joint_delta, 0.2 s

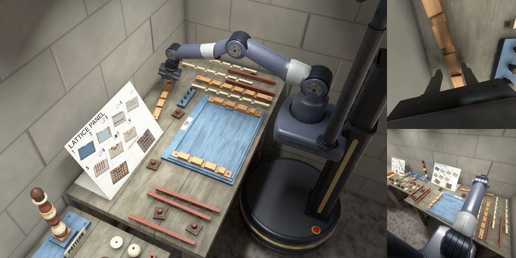R joints -2 81 25 3 61 78, 780 28 45, 22 4 -97, -95 -21 -23, 48. Torso joints 539. Base. Camera 36 1237 1227, 30 -61 -73, -90 -43 -1

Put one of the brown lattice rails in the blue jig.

R499513494500493500500 B500500500
